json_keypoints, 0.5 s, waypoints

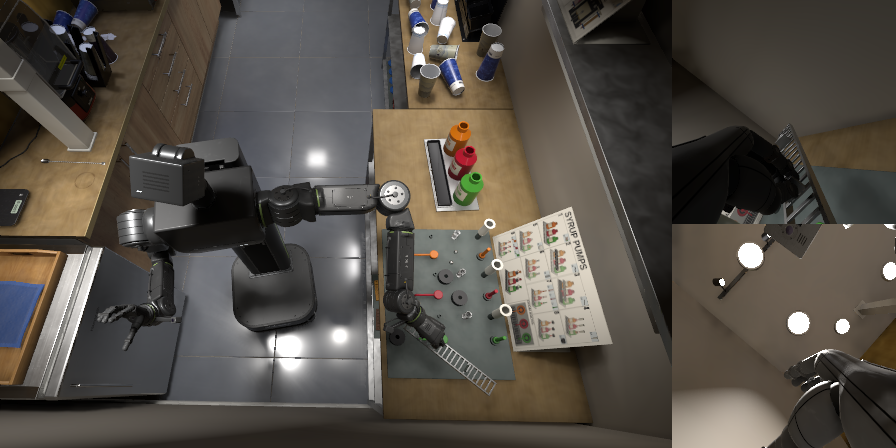R 353 -244 372, 80 -18 57, -57 3 82, 81, tips 13 -10 103, 18 89 104, 3 90 105, -11 90 102, -24 88 86. L 490 580 160, 19 27 -94, -73 -60 -32, 0, tips 13 -36 104, 20 -47 105, 5 -47 105, -9 -35 47, -18 -35 43. Base. Camera 560 288 1275, -41 6 -91, 17 99 -1
{"right": {"points": [256.1, -222.5, 303.7, 381.3, -245.3, 330.7, 323.7, -242.6, 413.1], "thumb": [12.5, -10.4, 103.3], "index": [17.7, 89.1, 104.2], "middle": [3.3, 89.7, 105.3], "ring": [-10.5, 90.0, 102.2], "little": [-23.7, 87.9, 85.7]}, "left": {"points": [467.1, 547.5, 272.9, 482.2, 574.3, 156.5, 496.8, 586.4, 162.9], "thumb": [12.8, -36.5, 103.5], "index": [20.1, -46.5, 105.3], "middle": [5.0, -46.6, 105.5], "ring": [-8.8, -35.1, 47.0], "little": [-18.3, -34.8, 43.2]}, "base": [0.0, 0.0, 0.000]}

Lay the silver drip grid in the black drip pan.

{"right": {"points": [255.9, -222.4, 303.9, 381.2, -245.2, 330.6, 323.6, -242.7, 413.1], "thumb": [12.5, -10.3, 103.3], "index": [17.8, 89.0, 104.3], "middle": [3.3, 89.6, 105.3], "ring": [-10.6, 89.9, 102.2], "little": [-23.7, 87.8, 85.8]}, "left": {"points": [400.8, 546.3, 313.6, 429.7, 570.1, 199.1, 447.6, 575.0, 206.4], "thumb": [19.5, -71.5, 79.5], "index": [14.8, -24.6, 93.3], "middle": [3.0, -24.6, 90.5], "ring": [-9.0, -35.3, 46.7], "little": [-17.9, -34.8, 43.3]}}
